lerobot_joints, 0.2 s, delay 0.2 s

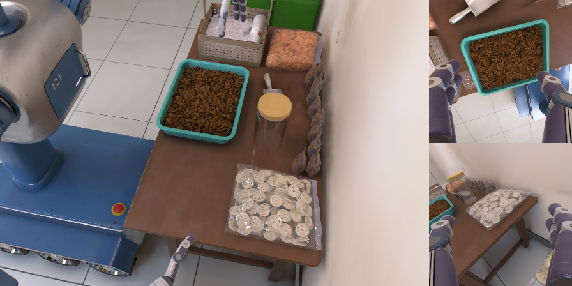R joints 124 53 92 63 -58 -46, 586 -320 576, 59 77 -23, 73 -64 -26, 126, tips 0 -75 146, 12 74 147, -12 74 147. L joints 161 34 95 -24 -64 72, 514 366 716, 4 -17 -98, -29 -95 16, 109, tips 0 62 149, 12 -64 149, -12 -64 149. Torso joints 349. Camera 645 -551 1344, -12 59 -80, 98 20 0
{"right_j1.pos": 124.3, "right_j2.pos": 53.4, "right_j3.pos": 91.6, "right_j4.pos": 62.9, "right_j5.pos": -58.1, "right_j6.pos": -45.6, "right_grip.pos": 100, "right_thumb_x.pos": 0.0, "right_thumb_y.pos": -74.9, "right_thumb_z.pos": 145.6, "right_index_x.pos": 11.5, "right_index_y.pos": 73.6, "right_index_z.pos": 146.7, "right_middle_x.pos": -11.5, "right_middle_y.pos": 73.6, "right_middle_z.pos": 146.7, "left_j1.pos": 161.4, "left_j2.pos": 33.8, "left_j3.pos": 94.7, "left_j4.pos": -23.9, "left_j5.pos": -64.2, "left_j6.pos": 71.9, "left_grip.pos": 87, "left_thumb_x.pos": 0.0, "left_thumb_y.pos": 62.2, "left_thumb_z.pos": 148.9, "left_index_x.pos": 11.5, "left_index_y.pos": -64.1, "left_index_z.pos": 149.4, "left_middle_x.pos": -11.5, "left_middle_y.pos": -64.1, "left_middle_z.pos": 149.4, "t1.pos": 348.8}

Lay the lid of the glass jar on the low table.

{"right_j1.pos": 124.3, "right_j2.pos": 53.5, "right_j3.pos": 91.7, "right_j4.pos": 62.9, "right_j5.pos": -58.1, "right_j6.pos": -45.7, "right_grip.pos": 100, "right_thumb_x.pos": 0.0, "right_thumb_y.pos": -74.9, "right_thumb_z.pos": 145.6, "right_index_x.pos": 11.5, "right_index_y.pos": 73.6, "right_index_z.pos": 146.8, "right_middle_x.pos": -11.5, "right_middle_y.pos": 73.6, "right_middle_z.pos": 146.8, "left_j1.pos": 151.2, "left_j2.pos": 21.3, "left_j3.pos": 91.5, "left_j4.pos": 2.4, "left_j5.pos": -50.3, "left_j6.pos": 45.5, "left_grip.pos": 98, "left_thumb_x.pos": 0.0, "left_thumb_y.pos": 70.4, "left_thumb_z.pos": 145.3, "left_index_x.pos": 11.5, "left_index_y.pos": -70.1, "left_index_z.pos": 146.4, "left_middle_x.pos": -11.5, "left_middle_y.pos": -70.1, "left_middle_z.pos": 146.4, "t1.pos": 348.8}
